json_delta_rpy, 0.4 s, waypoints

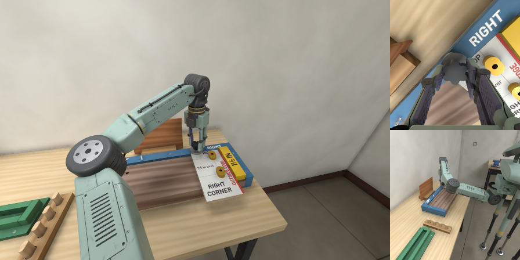R 744 -193 109, 0 0 -100, -77 -64 0, 38. Base. Camera 242 -27 494, 82 -26 -52, -30 -95 0

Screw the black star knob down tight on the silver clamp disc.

{"arm": {"position": {"x": -0.8, "y": 0.3, "z": 0.6}, "rotation": {"roll": 0.0, "pitch": 0.0, "yaw": 1.5}, "grip": 0.43}, "base": {"forward": -0.6, "left": -0.1, "turn_left": 0.0}}
